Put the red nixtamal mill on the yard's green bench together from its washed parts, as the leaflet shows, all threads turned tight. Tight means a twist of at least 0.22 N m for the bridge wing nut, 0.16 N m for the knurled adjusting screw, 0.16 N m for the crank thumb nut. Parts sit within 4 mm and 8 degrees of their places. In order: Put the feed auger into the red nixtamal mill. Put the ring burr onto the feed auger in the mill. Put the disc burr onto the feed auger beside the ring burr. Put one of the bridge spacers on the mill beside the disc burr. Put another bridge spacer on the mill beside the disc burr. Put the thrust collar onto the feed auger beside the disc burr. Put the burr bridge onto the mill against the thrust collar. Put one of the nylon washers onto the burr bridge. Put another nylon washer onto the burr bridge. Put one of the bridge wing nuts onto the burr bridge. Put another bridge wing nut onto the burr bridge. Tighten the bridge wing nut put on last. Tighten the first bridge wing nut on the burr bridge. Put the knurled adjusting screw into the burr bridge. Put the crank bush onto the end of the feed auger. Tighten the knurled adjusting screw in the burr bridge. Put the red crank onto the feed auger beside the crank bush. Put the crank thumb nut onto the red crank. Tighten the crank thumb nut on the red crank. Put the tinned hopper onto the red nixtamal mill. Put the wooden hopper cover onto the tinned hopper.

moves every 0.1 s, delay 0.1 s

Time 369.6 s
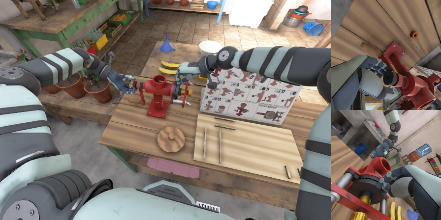C555 R515595356476596510411474538000t513547600i521539602m504537601r492534551e566526284 L464607367598500478502400508044t512489604i518432606m503432605r489432603e407554310

Lt500498500i500502500m500502500r500502500
L499499499t500495500i500505500m500505500r500505500
Ri503504502 Li500505500m500505500r500505500
Lt500496500i500506500m500505500r500506500
Lt500496500i500506500m500505500r500506500
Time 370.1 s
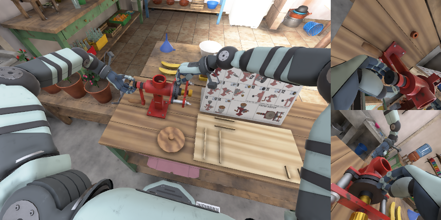C555 R515595356476596510411474538000t513547600i522539602m504537601r492534551e566526284 L463607367598500478502400508034t512485604i518438606m503438605r489438603e407554310

Lt500496500i500507500m500505500r500506500
Lt500496500i500501499m500505500r500506500
Lt500496500m500505500r500506500
Lt500496500m500501500r500506499
Lt500496500r500506499
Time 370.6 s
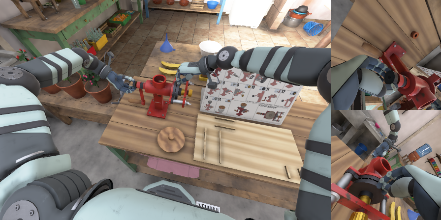C555 R515595356476596510411474538000t513547600i522539602m504537601r492534551e566526284 L463607367598500478502400508026t512480605i518439605m503443606r489446603e407554310

Lt500499500m501502499r500501500
Lt501489497i500507499m501506498r500498500
Lt502477492i499514497m501510497r500497500
Lt503470487i499518495m500512496
hold
Lt503478492i500514496
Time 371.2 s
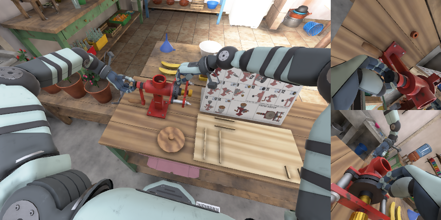C555 R515595356476596510411474538000t513547600i522539603m504537601r492534551e566526284 L463607367598500478502400508022t512476604i517440605m503443605r489447602e407554310

Lt503480493m501510497r500501500
Rm499505503
Li499513497
hold
hold
Ri502504502 L501499500
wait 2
L501500499523501494500t503475490i500516495m501511496
L502500499543501490500t503480493i500514497m501510497
L501498499533499493500t503476491i500514496m501510496
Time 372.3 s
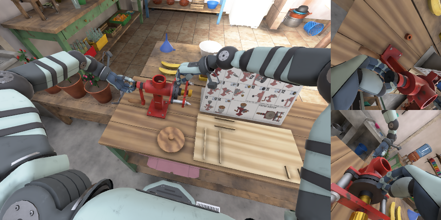C555 R515595356476596510411474538000t513547600i521539603m504537601r492534551e566526284 L463607367597500477494403477022t513477604i518441605m503444606r489448602e398557303

L501498500513499497500t502479493i499512497m500509497
Li499513497
Lt502478492i499514496
Rm500505503 Lt502475490i499516495m501510496
L502499500504500499500t503471487i499519494m501512495
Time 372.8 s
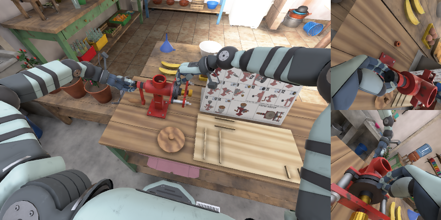C555 R515595356476596510411474538000t513547600i521539603m504537601r492534551e567526284 L463607367598500478492406466022t513476604i518440605m502444606r489448602e396558301

L502500500523500495500t502474489i500517495m501511496
L501500500541500491500t503472488i500518495
L501499499531500493500t503471487
Lt502478492i500514496m501509497
L502499500502500500500t501480493i500514496
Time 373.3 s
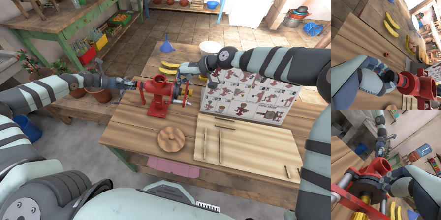C555 R515595356476596510411474538000t513547600i521539603m504537601r492534551e567526284 L464607367597500478484429431021t513476604i517440605m502444606r489448602e390564295

Ri503504502 Lt502477491i500515495
Lt503474489i499517495m501511496
L501499500503500499500t504471487i499518494
L501499500523500495500
L501499500541500491500
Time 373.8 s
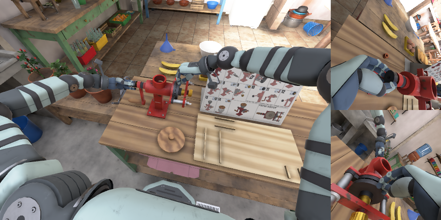C555 R515595356476596510411474538000t513547600i522539603m504537601r492534551e567526284 L463607367597500477482441421021t512476604i517441605m502444606r489448602e388566293

L501499500531500493500i500518495
L501499500512499497500t503474490i500516496
Lt502477491i500515496m501510496
Lt503473489i499516495
Lt503478492i499513496m501508497
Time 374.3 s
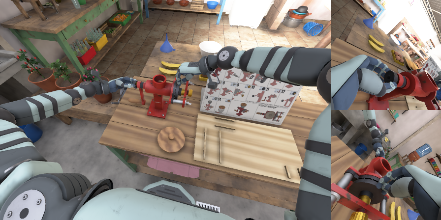C555 R515595356476596510411474538000t513547600i522539603m504537601r492534551e567526284 L463607367598500478480466408022t512477604i517441605m502444606r489448602e388570292

Rm500504502 Lt501492498i500504499m501503499
Lt501500500i501500500m500499500
Lt500501500i501499500r500499500
Rt495494502i503504502 Li500499500r500498500
Lt501500500i500499500m500499500r500498500
L501499499t501502500i500497500m500497500r500496500
Lt501507499i500494500m501493499r500491500
Lt501512500i500491500m501489499r500489500
Lt501509500i500492500r500488500
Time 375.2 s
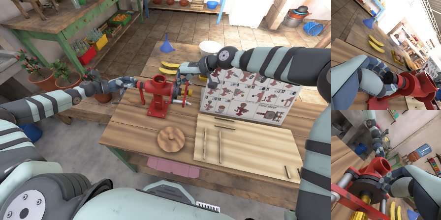C555 R515594356476596510411474538000t513547601i522539603m504537600r492534551e567526284 L463606367598500478480466408032t512482604i518436605m502439606r489443602e388570292

Lm501496500
Lt500501500i500499500
Li500502500
hold
Ri503504502 Li500502500
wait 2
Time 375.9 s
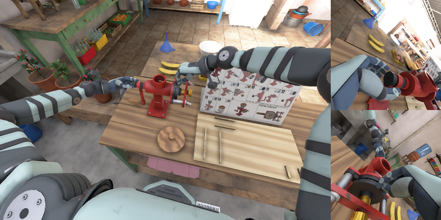C555 R515594356476596510411474538000t513547601i522539603m504537600r492534551e567526284 L463607367598500478480466408047t512490604i518431605m504431605r489431602e388570292

L501499499489500502500t500498500i500501500r500501500
Rm499505503 L501499499477501505500t500493500i500504500m500502500
L501499500467501507500t500498500i500501500m500501500
L501499500459500509500t500501500m500501500
L500499500455500510500
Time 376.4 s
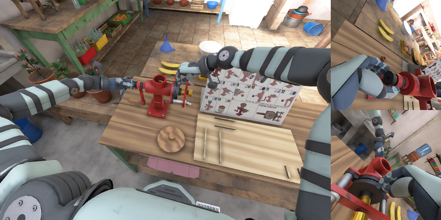C555 R515594356476596510411474538000t513547601i522539603m504536600r492534551e567526284 L463607367597499478484426434042t512487604i518433605m504432605r489432602e390563295

L500499499455500510500
L501499500458500510500
L501499500464501509500
L501499499473501506500
L501499499481500504500
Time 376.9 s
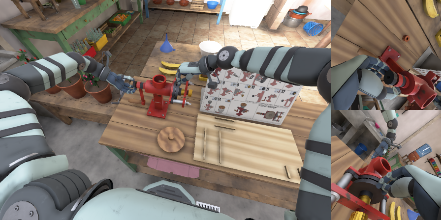C555 R515594356476596510411473538000t513547601i522539603m504536600r492534551e566526284 L463606367597500478499400495044t512489604i518432605m504432605r489432602e402555306

L500499499490500502500
hold
hold
hold
L502501500
Lt500498500i500502500m500502500r500502500
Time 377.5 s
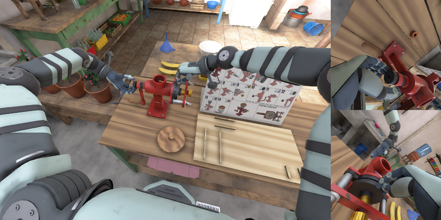C555 R515594356476596510411474538000t513547601i522539603m504536600r492534551e566526284 L463606367598500478501400508044t512489604i518432605m504432605r489432602e407554310

L502500499500500501500t500495500i500505500m500505500r500505500
L501500499r500505500
Lt500496500i500505500m500505500r500505500
Lt500496500i500505500m500505500r500505500
Rm500505503 Li500502500m500505500r500505500
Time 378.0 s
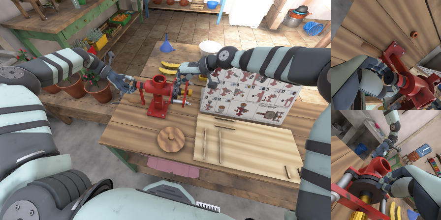C555 R515594356476596510411473538000t513547601i522539603m504536600r492534551e566526284 L463607367598500478502400509033t513484604i518438605m504438605r489438602e408554310

Lt500497500i500499500m500505500r500505500
Lt500496500m500499500r500505500
Ri502504501 Lr500505500
Lt500496500r500505500
Lt500496500r500505500
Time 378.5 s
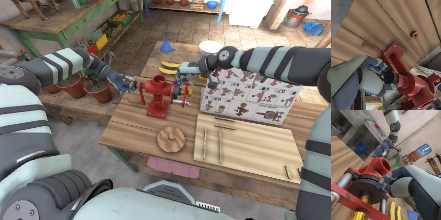C555 R515594356476596510411474538000t513547601i522540603m504537601r492534551e566526284 L463607367598500478502400508028t513479604i518437605m504439605r489447602e408554310

Lt500501500i500501500m500501500r501500500
Lt501489497i499508499m500505499r500496500
Lt502477492i499514497m500508498r500495500
Lt503470487i499518495m500510497
hold
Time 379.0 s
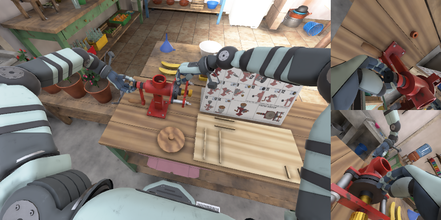C555 R515595356476596510411474538000t513547601i522540603m504537601r492534551e566526284 L463607367598500478502400508023t513475604i517439605m503440605r489444602e408554310

Lt503471487i500519494m500511496r500501500
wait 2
Rt496494501m499505503 L501501499524500495500i499518495m501510497
L501501499544500491500
L501500498533500493500
Rt496494502 L501500499
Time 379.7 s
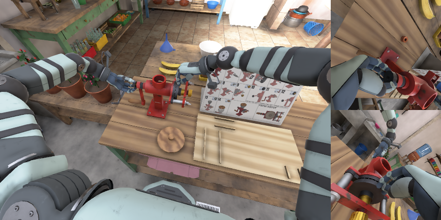C555 R515595356476596510411474538000t513546600i522539603m504536600r492534551e567526284 L464607367598500478494405471023t514476604i519440605m503441605r490445602e397558302

Ri503504502
hold
L501500500501500500500
hold
Rm500505503
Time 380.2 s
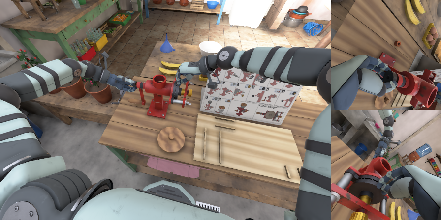C555 R515595356476596510411474538000t513546600i522539603m504536600r492534551e567526284 L464607367597501478493406466023t514476604i519440605m502441605r490445602e396558301

L501501500504500499500
L501501500523500495500
L501501499541500491500t501471487
L501501499531499493500
L501500500512499497500
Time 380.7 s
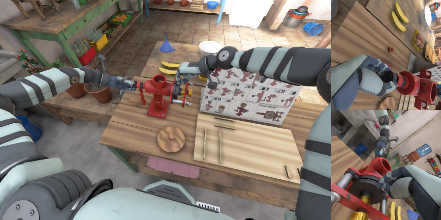C555 R515595356476596510411474538000t513546600i522540603m504536600r492534551e567526284 L464607367597500477486422439023t514476604i519440605m503441605r490445602e391562296

hold
hold
hold
L502501501524500495500
Rt495494502 L502501501544500491500
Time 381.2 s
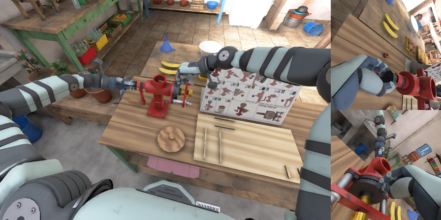C555 R515595356476596510411474538000t513546600i522540603m504536600r492534551e567526284 L464606368597500478484433428023t513476604i519440605m503441605r490445602e389566294

L500501499532499494500
L501501500512499498500
Ri503504502
hold
L501501500500500500500t501477492i498512497m501508498
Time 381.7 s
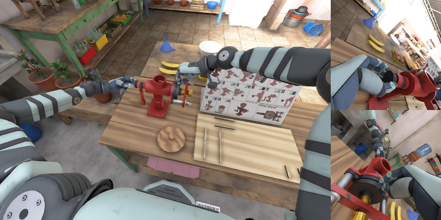C555 R515595356476596510411474538000t513546600i522539603m504536600r492534551e567526284 L464607367598500478480466408023t513476604i519441605m503441605r490445602e388569293

Lt500492498i499504499m501503499
Lt500501500i501500500m500499500
Li501500500r500499500
L501500500i500499500r500498500
Lt500499500m500499500r500498500
Lt499501500i500497500m500497500r500496500
Lt499508500i500493500m500493500r500491500
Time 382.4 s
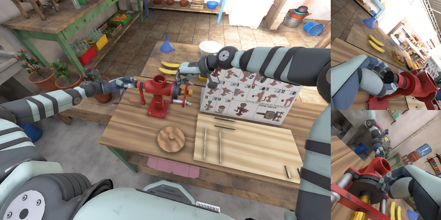C555 R515595356476596510411474538000t513546600i522539603m504536600r492534551e567526284 L464607367598500478480466408028t513479604i519439605m503440605r489443602e388570293

Lt499513500i499491500m500491500r500489500
Ri503504502 Li499494500m500494500
Lt500504500i499498500m501498500
Li499501500r500498500
hold
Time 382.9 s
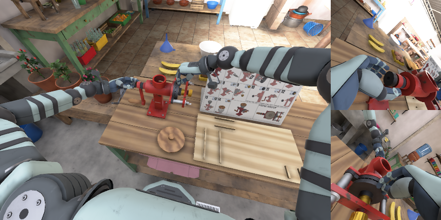C555 R515594356476596510411474538000t513546600i522540603m504536600r492534551e567526284 L464607367598500478480466408047t512491604i518431605m504431605r489431602e388570293

hold
Rt494494502 L501499499489500502500t500497500i500501500m500501500r500501500e499499498
L501499499477500505500t500493500i500503500m500502500
L501499499466500507500t500499500i500501500m500501500
Ri504504502 L501499500459500509500
L500499500455500510500
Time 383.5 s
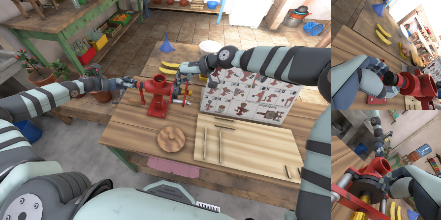C555 R515594356476596510411474538000t513546600i522539603m504536600r492534551e567526284 L464606367598500478484432428042t512487605i517433605m504432605r489432602e390564295

L500499500455500510500
L500499500458501510500
L501499500463501508500
L501499500472500506500
Rt494494501 L501499499481500505500
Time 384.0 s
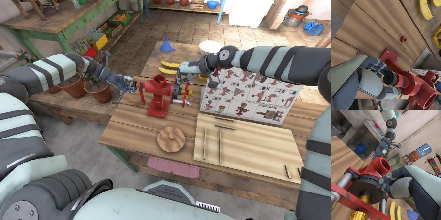C555 R515594356476596510411473538000t513546600i522540604m504536600r492534551e566526284 L463606367598500478499400495043t512488604i517433605m504432605r489432602e404555308

L501499499490501502500
L501500499
L500501499500500500500
hold
hold
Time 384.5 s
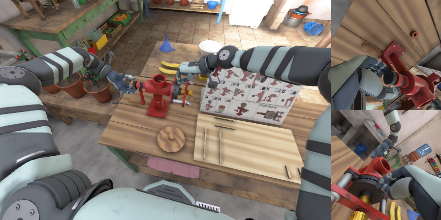C555 R515594356476596510411473538000t513545599i522539604m504536600r492534551e566526284 L463606367597500478502400509043t512488604i517432605m504432605r489432602e408554310

hold
L502501499t500499500i500502500m500502500r500502500
Lt500495500i500505500m500505500r500505500
Li500505500m500505500r500505500
Lt500496500i500505500m500505500r500505500
Lt500496500i500505500m500505500r500505500
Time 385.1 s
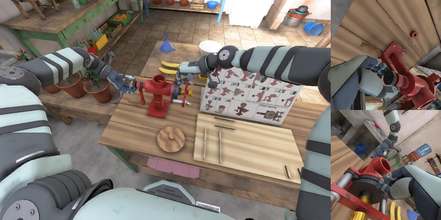C555 R515594356476596510411473538000t513545599i522539604m504536600r492534551e566526284 L464607367597500478502400508035t512484605i517437605m504437605r489437602e408554310

Rt493494501 Lt500496500i500505500m500505500r500505500
Lt500496500i500501500m500505500r500505500
Ri505505502 Lt500496500m500505500r500505500
Lt500499500i500502500m500501500r500505500
Lt501488497i500509498m500504498r500504500
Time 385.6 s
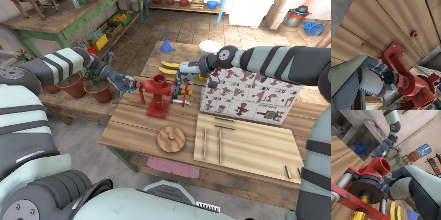C555 R515594356476596510411473538000t513545599i522539604m504535600r492534551e566526284 L464607367597500478502400508027t513481605i518439606m504442606r489444602e408554310

Lt502477492i500516495m500507496
Lt503469488i499520494m500510496
Lt504471488i499519494
Lt505471488i499520493m500511496r500501500
hold
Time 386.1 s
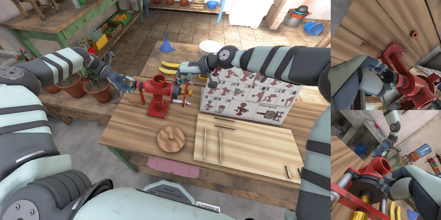C555 R515594356476596510411473538000t513545599i522539604m504535600r492534551e566526284 L464606367597500478502400508022t512477604i518441605m503443605r489448602e407554310

Lm501511496
hold
L500500499504500500500
L500501499523500495500
L501501500541500491500
L501499500531500493500
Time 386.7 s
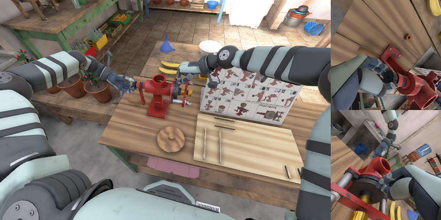C555 R515594356476596510411473538000t513545599i522539604m504535600r492534551e566526284 L464607367597500478495403477022t513478604i518442605m503444605r489448602e398557303

L501499500512500498500
hold
hold
hold
hold
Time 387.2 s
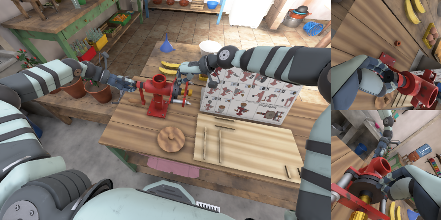C555 R515594356476596510411473538000t513544599i522539604m504535600r492534551e567526284 L464607367597501478493406466022t514478604i518441605m503444605r489448602e396558301

hold
L501500500522500495500
L501500500540500491500
L500500500530499494500
Lt501471488m501509497
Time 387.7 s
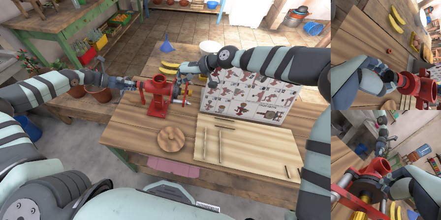C555 R515594356476596510411474538000t513544599i522539604m504535600r492534551e567526284 L464607367598501478486426434022t514478604i518442605m503444605r489448602e390564295

L501499500
hold
L501500500503500499500
L501500500518500496500
L501500500531500493500
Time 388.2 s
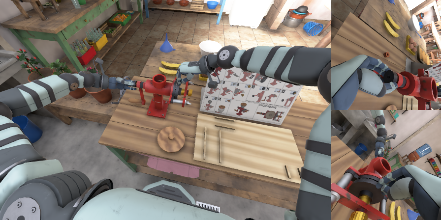C555 R515594356476596510411474538000t513544599i522539604m504535600r492534551e567526284 L464607367598501478485431429022t513478604i518442605m504444605r489448602e389564294

L500500500524500495500
hold
hold
hold
Ri505505502 Lt501485495i499510497m500505498
Lt500501500i500501500m500501500
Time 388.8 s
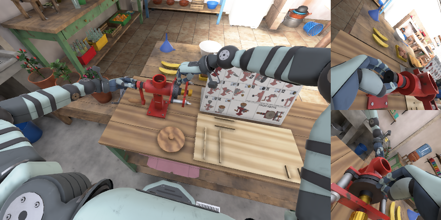C555 R515594356476596510411473538000t513544599i522539604m504535600r492534551e567526284 L464607367598501478481453414022t513478604i518442605m504443605r489448602e387568292

Li500499500m500499500r500499500
hold
Lt500499500i500499500m500499500r500498500
Lt500500499i500499500m500499500r500498500
Lt500504500i500495500m500495500r500494500
Rt493495501 Lt500509500i500492500m500491500r500489500
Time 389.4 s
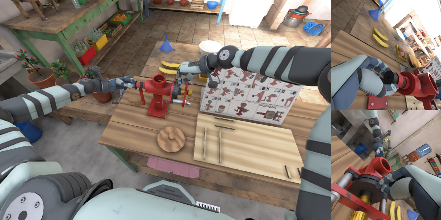C555 R515594356476596510411474538000t513544599i522539605m504535600r492534551e566526284 L464607367598501478481453414028t512481604i518439605m504441606r489446602e387568292

Lt500510500i500491500m500491500r500486500
Lt500506500i499495500
Li499499500
hold
Li500501500
Rt493495501
hold
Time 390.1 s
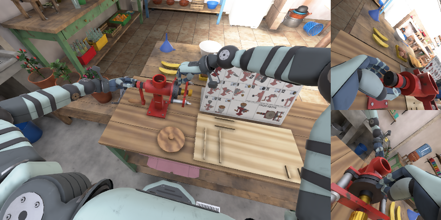C555 R515594356476596510411473538000t513544598i522539604m504535599r492534551e566526284 L464607367598501478481453414047t512490604i518431605m504431606r489431602e387568292

hold
L501499499491500502500t500499501i500501500m500501500r500501500
L501499499480500504500
L501499500469500506500t500499500
L500500500462500508500
L500499500459500509500
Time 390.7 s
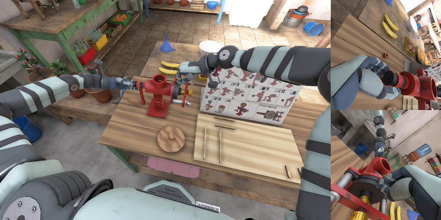C555 R515594356476596510411473538000t513544598i522539604m504535599r492534551e567526284 L464607367598500478487420441045t512489605i518432605m504432606r489432602e391563296

Ri504506501 L500498500459500509500
L501498500463500508500
Rt493495501i504506502 L501499500468501507500
L501499499477501506500
L501499499484500504500
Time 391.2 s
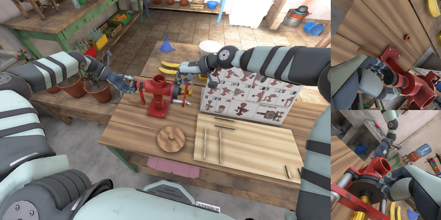C555 R515594356476596510411473538000t513544598i522540604m504535599r492534551e566526284 L463606367598500478499400497045t512489604i518432605m504432606r489432602e402555307

Rm499507504 L501499499491500502500
hold
L500500500
hold
hold
hold
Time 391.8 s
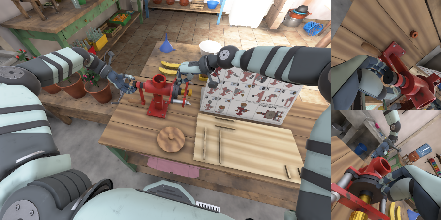C555 R515594356476596510411473538000t513544598i522540604m504535599r492534551e566526284 L463606367598500478502400508045t512489604i518432605m504432606r489432602e408554310

hold
L500500499
L500501499
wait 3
L500499499
L499498500t500498500i500502500m500502500r500502500
Lt500495500i500505500m500506500r500505500
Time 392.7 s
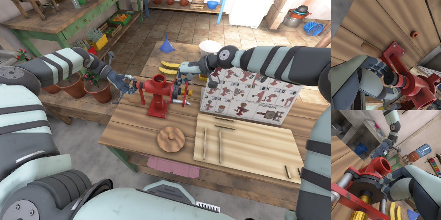C555 R515594356476596510411473538000t513544598i522540604m504535599r492534551e566526284 L463606367598500478502400508044t512489604i518432605m504432606r489432602e407554310

Li500505500r500505500
Lt500496500i500505500m500506500r500505500
Lt500496500i500505500m500506500r500505500
Lt500496500i500501500m500501500r500505500
Lt500496500m500500499r500505500
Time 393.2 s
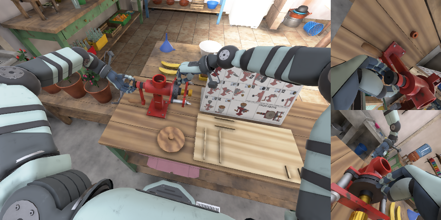C555 R515594356476596510411473538000t513544598i522540604m504535599r492534551e566526284 L463606367598500478502400508033t513484604i518438606m504439606r489439602e408554310

Lt500496500i500499500r500505500
Lt500496500r500505500
Lt500496500r500505500
Lt500496500r500505500
Lt500498500r500505500
